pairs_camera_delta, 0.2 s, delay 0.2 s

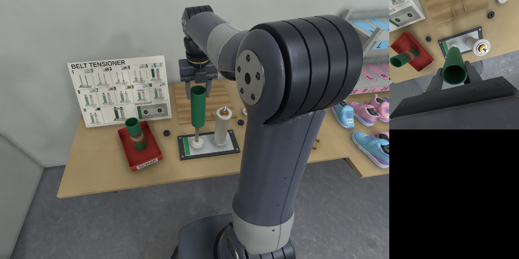R 12 -119 637, 1 63 78, 99 -12 9, 52. Base. Head -8 51. Camera 729, 0 -63 -78

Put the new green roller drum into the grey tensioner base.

position x=+0 y=+55 z=+69 rotation rx=-0.1 ry=+0.0 rz=+0.0 grip=-12 | base forward=+0 left=+0 turn_left=+0.0 | head pan=-0.1 tilt=-0.1
